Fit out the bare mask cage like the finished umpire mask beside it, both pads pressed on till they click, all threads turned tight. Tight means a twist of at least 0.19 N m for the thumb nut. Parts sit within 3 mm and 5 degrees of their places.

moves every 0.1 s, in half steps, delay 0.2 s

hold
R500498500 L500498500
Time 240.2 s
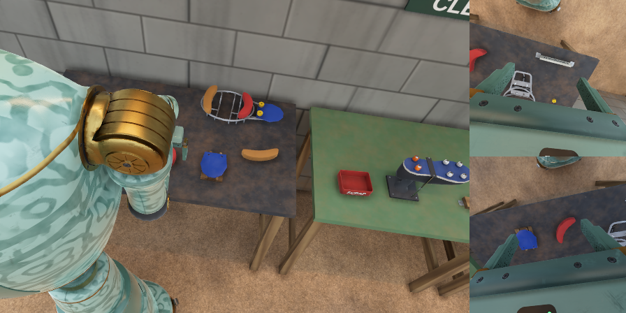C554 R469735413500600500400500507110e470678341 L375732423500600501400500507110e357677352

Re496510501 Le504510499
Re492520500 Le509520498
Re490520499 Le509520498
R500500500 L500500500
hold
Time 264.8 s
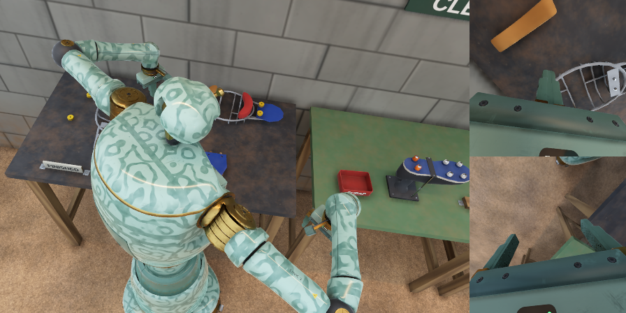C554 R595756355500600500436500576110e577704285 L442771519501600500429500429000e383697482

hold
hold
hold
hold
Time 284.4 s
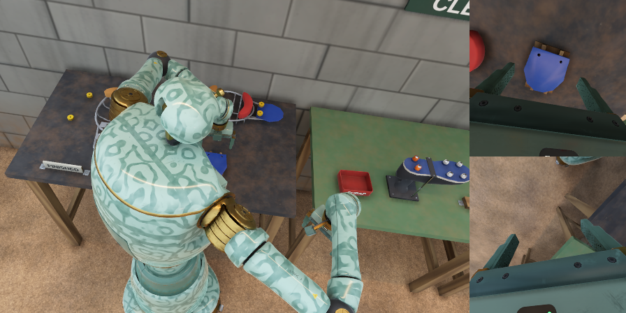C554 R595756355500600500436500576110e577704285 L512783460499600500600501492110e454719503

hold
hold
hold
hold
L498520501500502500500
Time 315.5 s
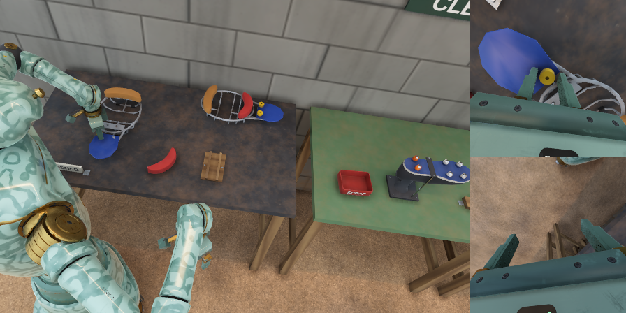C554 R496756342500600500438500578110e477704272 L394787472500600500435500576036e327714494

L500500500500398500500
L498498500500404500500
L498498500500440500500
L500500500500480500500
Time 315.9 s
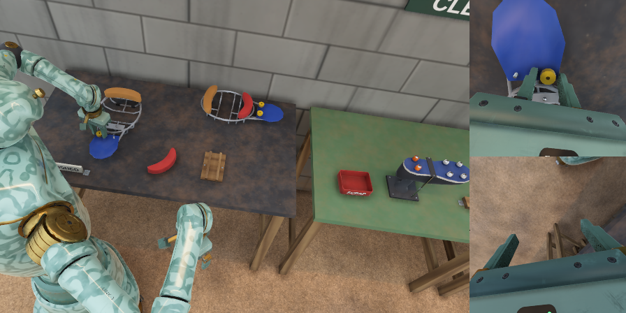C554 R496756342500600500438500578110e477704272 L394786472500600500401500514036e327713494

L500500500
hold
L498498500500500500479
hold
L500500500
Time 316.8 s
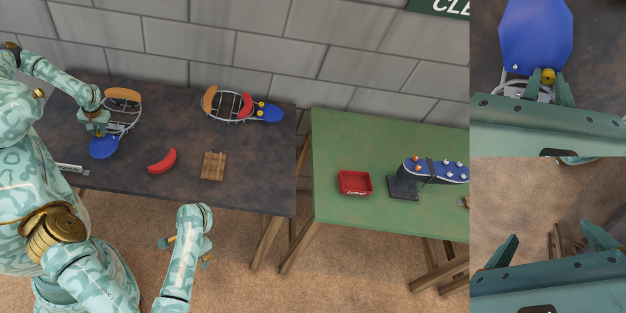C554 R496756342500600500438500578110e477704272 L393786472500600500401500512024e327713494

L500500500500602500500
L500500500498604500500
L500500500498606500500
L500500500498604500500
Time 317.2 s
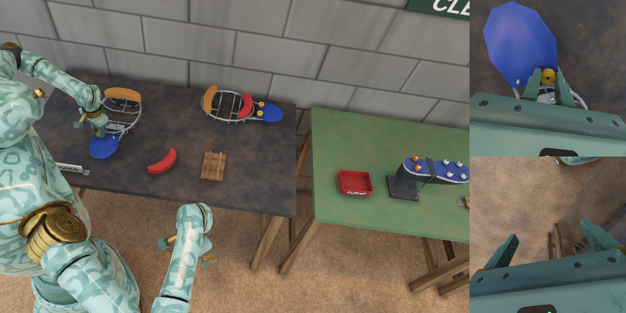C554 R496756342500600500438500578110e477704272 L393787472500600500433500574025e327714494

L500500500499604498500
L500500500499604498500
L500500500498604500500
L500500500498604500500e504496501
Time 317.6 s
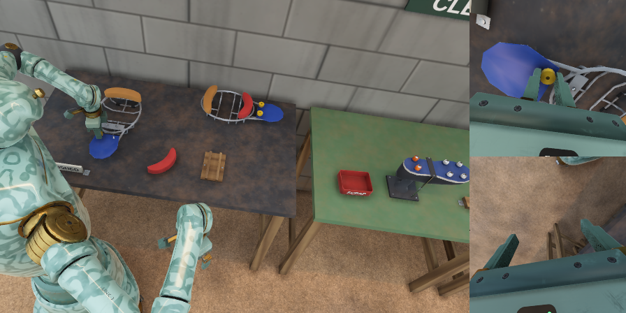C554 R496756341500600500438500578110e477704272 L394787472500600501507499600024e327715494

L500500500498606500500
L500498500498606500500
L500498500498604500500
L500498500498604500500
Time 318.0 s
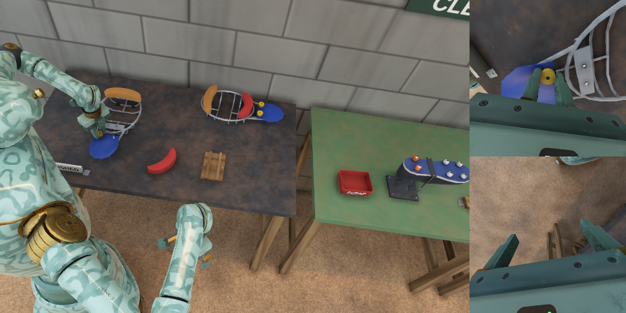C554 R496756342500600500438500578110e477704272 L394787472500600501577499563024e327715494

L500498500498604500500
L500498500498606500500
L500498500498606500500
L500498500500604500500
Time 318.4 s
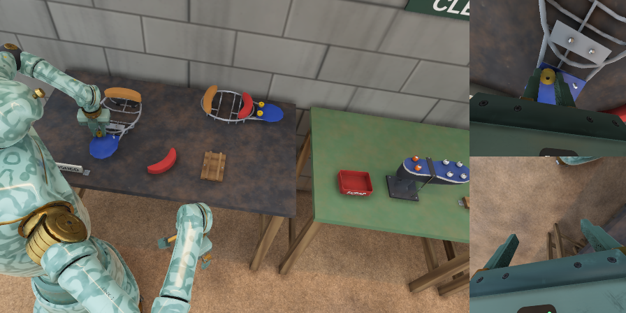C554 R496756342500600500438500578110e477704272 L394787472500600500599500488024e326715494

L500498500500604500500
L500498500498606500500
L500498500498606500500
L500498500499604498500
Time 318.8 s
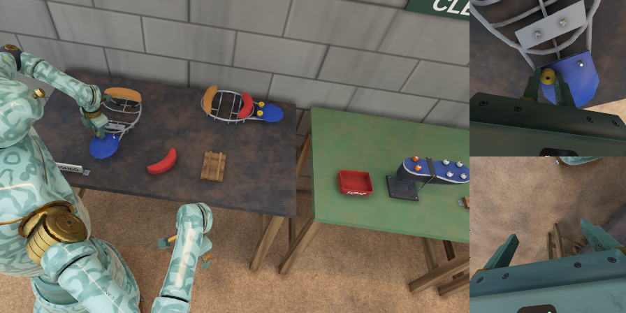C554 R496756342500600500438500578110e477704272 L394787472500600500561500421024e326716493

L500498500499604498500e498494501
L500498500498604500500
L500498500498606500500
L498498500498598500500
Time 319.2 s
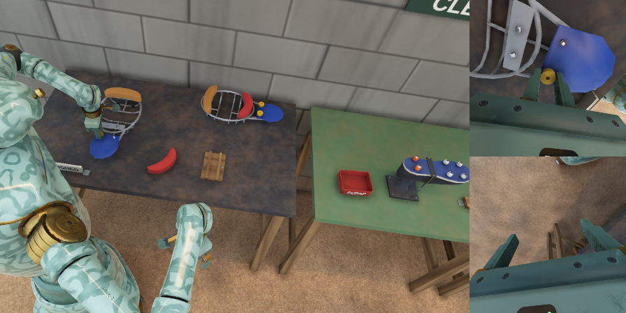C554 R496756342500600500438500578110e477704272 L394787472500600501475501403024e327716493

L498498500498560500500
L500498498498522500500
L500498498
hold
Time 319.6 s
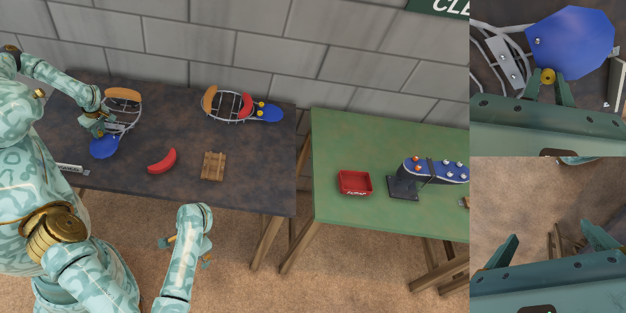C554 R496756342500600500438500578110e477704272 L394787473500600501441501419024e326716493

L499498498498498500512
hold
hold
hold
hold
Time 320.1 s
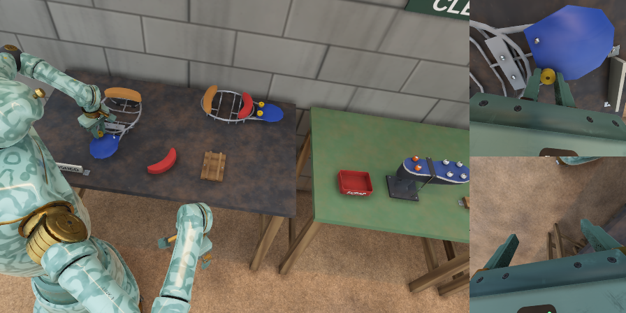C554 R496756342500600500438500578110e477704272 L394787472500600501442501419024e326716493

hold
L500500502500494500500
L500500502500456500500
L500500500500416502500
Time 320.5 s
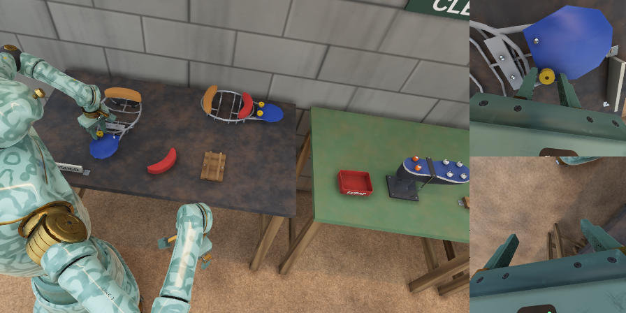C554 R496756342500600500438500578110e477704272 L394787472500600500443500418036e326716493

L500498500500398502500
L500498500502396500500
L498500500502394500500
L498500500502394500500
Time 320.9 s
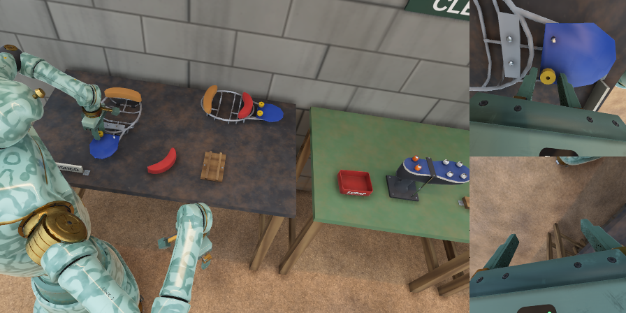C554 R496756342500600500438500578110e477704272 L394786472500600500511500401036e326716493

L500498500502396500500
L500498500502396500500
L500500498500394500500
L500500500500394500500e501492502
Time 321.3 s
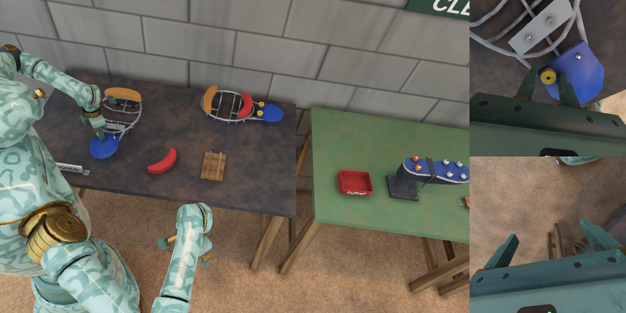C554 R496756342500600500438500578110e477704272 L394786472500600500579500439036e326716493

L498500500501394502500
L498500500501394502500
L500500500500396500500
L500498500500394500500
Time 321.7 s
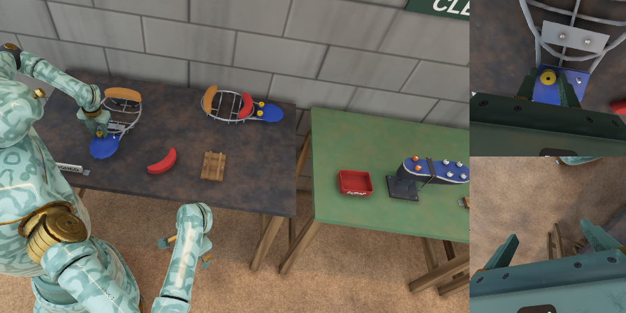C554 R496756342500600500438500578110e477704272 L394787472500600500600500505036e327715494

L499498498502394500500
L499500498502396500500
L500500500500396500500
L500500500500394502500
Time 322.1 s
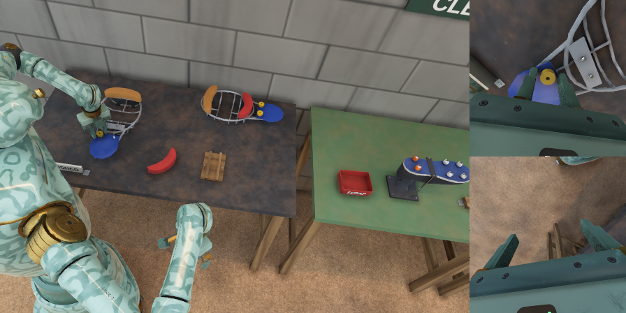C554 R496756342500600500438500578110e477704272 L394786472500600501565499576036e326715494

L500500500500396502500
L500498500502396500500
L500498500502396500500
L500500500500394500500e501492502
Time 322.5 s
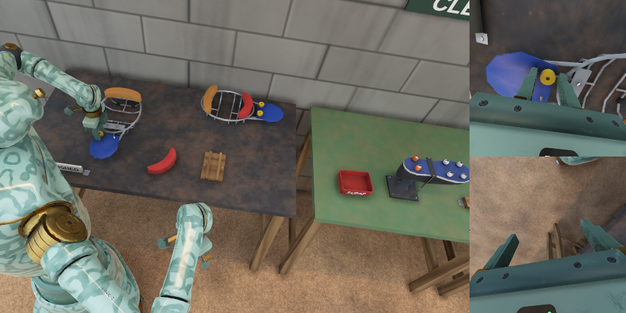C554 R496756342500600500438500578110e477704272 L394787472500600500481500598036e327715494

L500500500500396500500
L498498500502396500500
L498498500502396500500
L498500500500402500500
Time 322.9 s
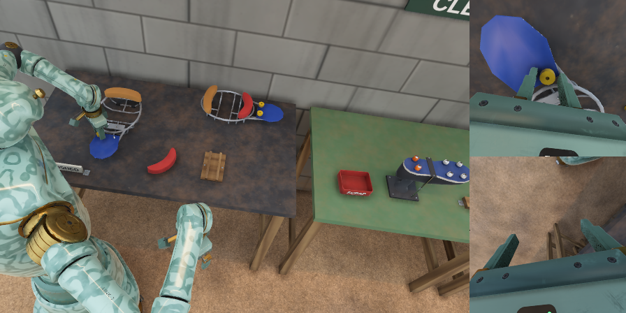C554 R496756342500600500438500578110e477704272 L394787472500600500422500562036e327714494

L500500500500440500500
L500500500500480500500
hold
hold
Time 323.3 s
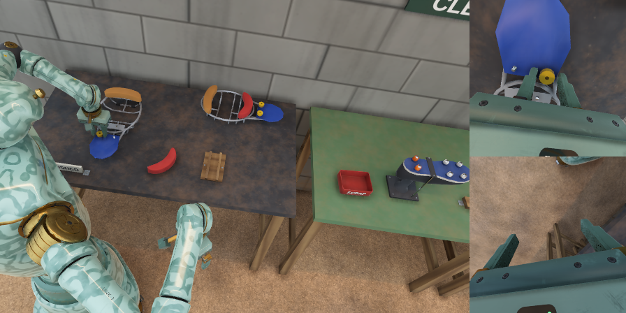C554 R496756342500600500438500578110e477704272 L394787472500600500400500510036e327713494

L500498500500500500479
hold
hold
hold
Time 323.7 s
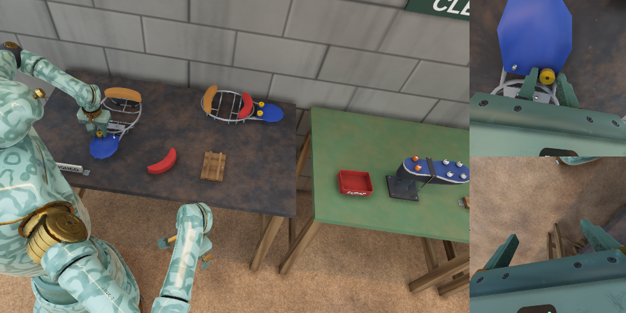C554 R496756342500600500438500578110e477704272 L394787472500600500400500510023e327713494

L500500500500524500500
L500500500500568500500
L500500500498596500500
L500500500498604500500
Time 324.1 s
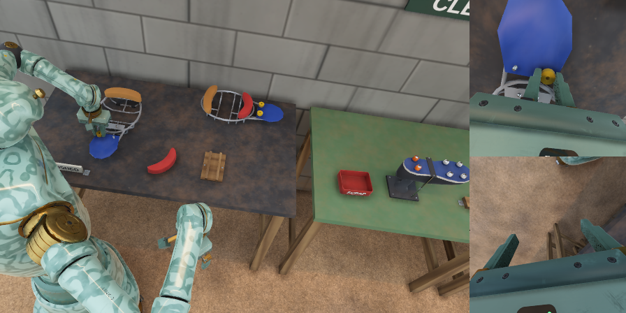C554 R496756342500600500438500578110e477704272 L394787472500600500406500533023e327714494

L500498500498604500500
L500498500499606498500
L500500500499606498500
L498498500498604500500
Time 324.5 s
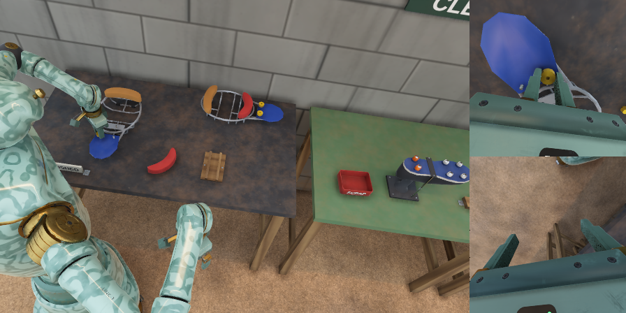C554 R496756342500600500438500578110e477704272 L394787472500600500449500586023e327714494

L500498500498604500500e502494500
L500498498498604500500
L500498498498604500500
L498500500498606500500
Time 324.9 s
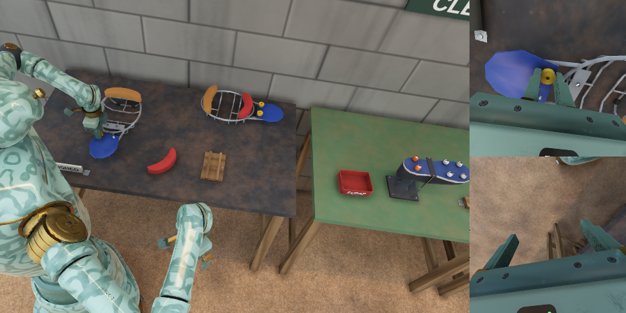C554 R496756342500600500438500578110e477703272 L394787472500600500527500596023e327714494

L498498500498606500500
L498498500498604500500
L500498500498604500490
L500498498498606500500
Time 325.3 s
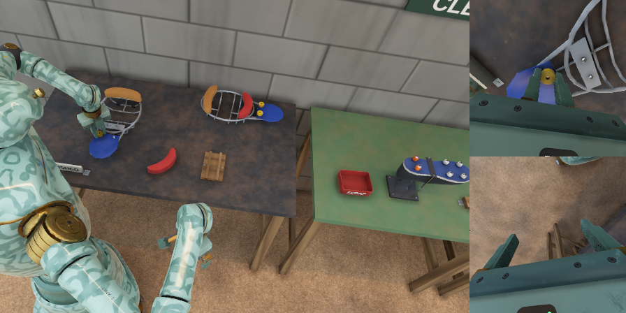C554 R496756342500600500438500578110e477704272 L394787472500600500592500538023e326715494

L500498498500606500500
L500498500500604500500
L500498500498604500500
L500498500498606500500
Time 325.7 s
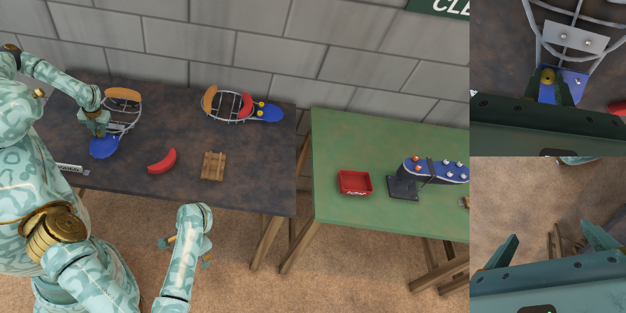C554 R496756342500600500438500578110e477704272 L394787472500600500595500470023e326716493

L500498500499606498500
L500498500499604498500e500494502
L500498500498606500500
L500498498498606500500
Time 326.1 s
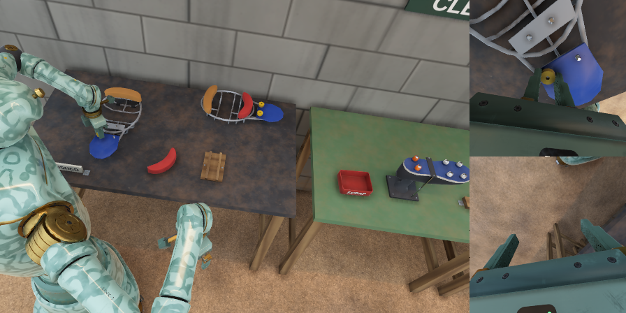C554 R496756342500600500438500578110e477704272 L394787472500600501544501410023e326716493

L498498500496606499500
L498498500496604499500
L499498498498582500500
L500498498498538501500
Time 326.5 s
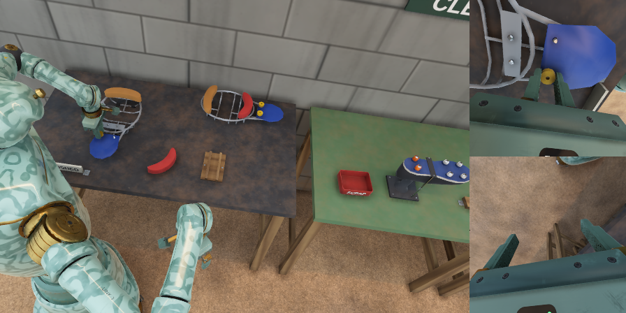C554 R496756342500600500438500578110e477704272 L394787473500600500466501406023e326716493

L500498498498510501500
hold
L498498500
hold
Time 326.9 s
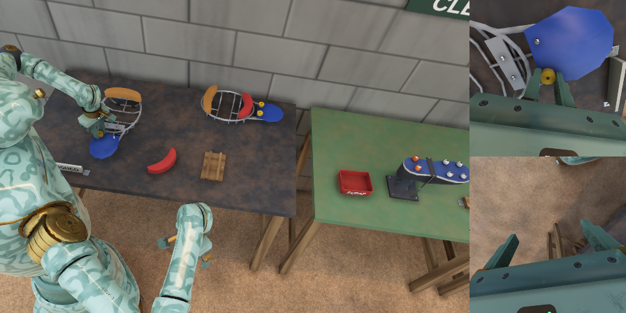C554 R496756342500600500438500578110e477704272 L394787472500600500441500419023e326716493

L498498500500500500513
hold
hold
hold
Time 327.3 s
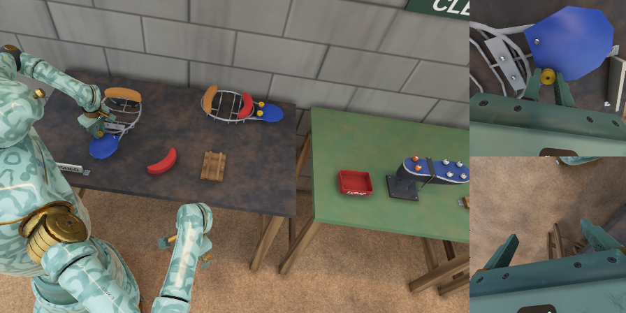C554 R496756342500600500438500578110e477704272 L394787472500600500441500419036e326716493

L500500500500490500500
L500502500500474500500
L500502500500448502500
L500500500500418502500
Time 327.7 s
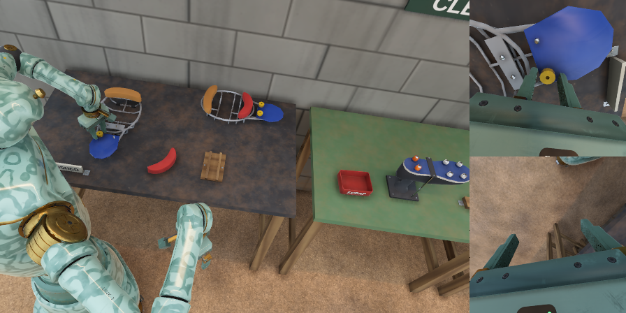C554 R496756342500600500438500578110e477704272 L394787472500600500446500416036e326716493

L500498500502398500500
L499500498502392500500
L499500498502392500500
L500500500502392500500
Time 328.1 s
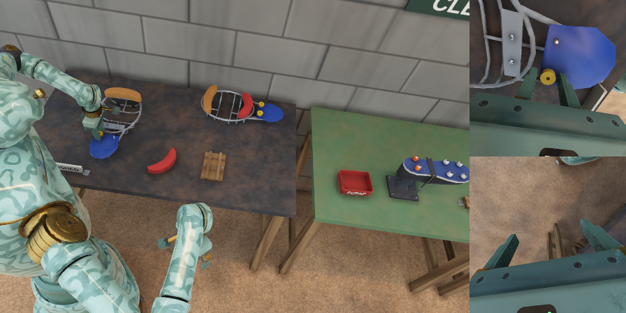C554 R496756342500600500438500578110e477704272 L394787472500600500518500402036e326716493

L500498500502392500500
L500498500500392500500
L500500500500392500500e501492502
L500500500502390500500
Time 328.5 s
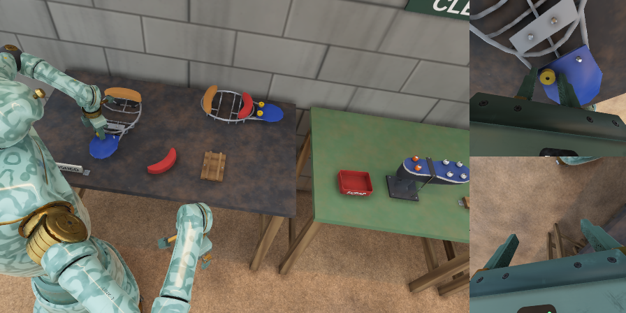C554 R496756342500600500438500578110e477704272 L394787472500600500578500438036e326716493

L498500500501390502500
L498500500500392502500
L500498500500392500500
L500498500502392500500
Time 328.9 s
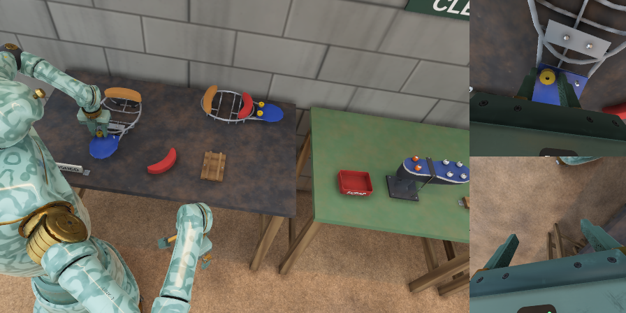C554 R496756342500600500438500578110e477704272 L394787472500600500599500517036e327715494

L498500500502392500500
L499500498500392500500
L500500498500390500500
L500500500500394502500
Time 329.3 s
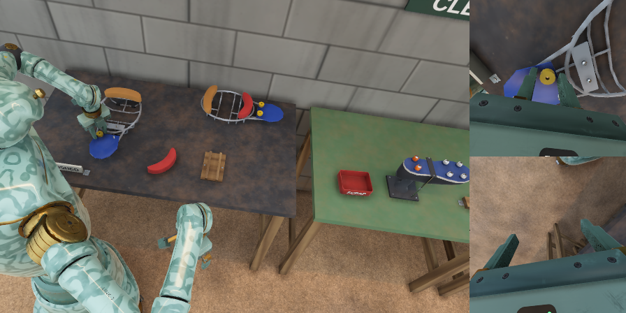C554 R496756342500600500438500578110e477704272 L394787472500600500545500589036e326715494

L500498500500394502500
L500498500502392500500
L500500500502392500500e504494501
L500500500502394500500
